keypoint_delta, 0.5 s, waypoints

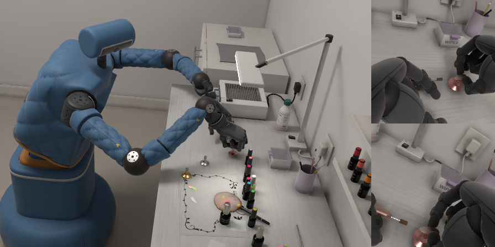R 261 908 1292, 12 98 13, 98 -9 -19, 0, tips 18 34 107, 25 54 109, 6 44 71, -13 41 62. L 204 899 1372, -15 66 -73, -98 -22 0, 16, tips 17 -24 123, 26 -69 125, 6 -44 75, -13 -40 67. Camera 941, 5 53 84, 100 -9 0

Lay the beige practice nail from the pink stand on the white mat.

R488492500488500501488500515t501504499i500496498m500500494r500501496 L501499499503503502494501502t500500500i500500500m500500500r500500500
